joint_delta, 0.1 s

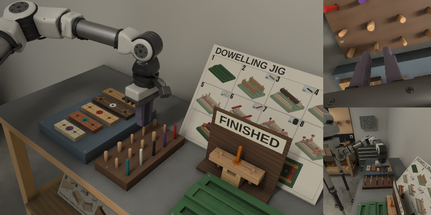R joints -22 109 89 104 71 87 15, 653 -256 57, -1 1 -100, -99 11 1, 21. Torso joints 580. Base. Camera 44 -669 571, 73 43 -54, 53 -84 5

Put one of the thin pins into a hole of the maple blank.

R501494507501506494500500 B500500500
